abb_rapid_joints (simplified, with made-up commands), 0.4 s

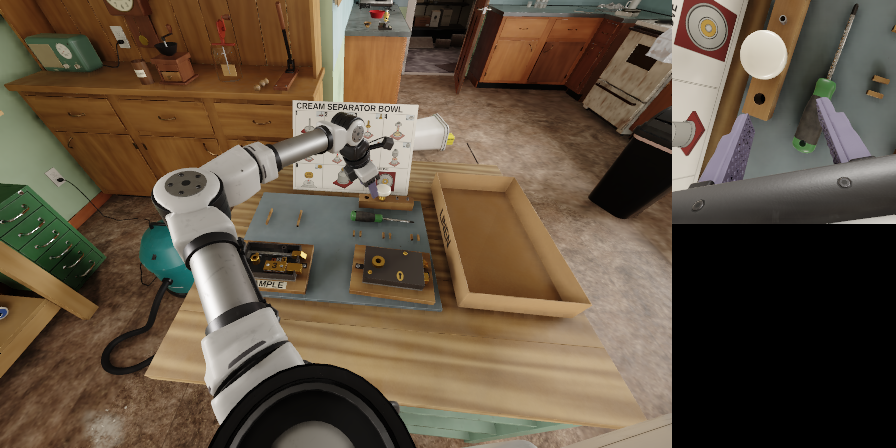R joints -27 98 94 87 78 64 19, 823 -240 128, 15 -37 -92, -97 -24 -7, 57. Torso joints 640. Base. Camera 248 -17 612, 67 -14 -73, -21 -98 0
MoveAbsJ [-27.2,98.0,93.8,86.5,78.0,63.6,19.0], v10, fine, tool0;
g_MoveTo 56.8;
Set_torso [640.2];
Set_base [0.0,0.0,0.0];

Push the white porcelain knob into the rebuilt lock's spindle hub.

MoveAbsJ [-21.5,104.6,100.4,89.3,91.1,57.8,-21.4], v100, fine, tool0;
g_MoveTo 65.8;
Set_base [0.1,0.0,0.0];
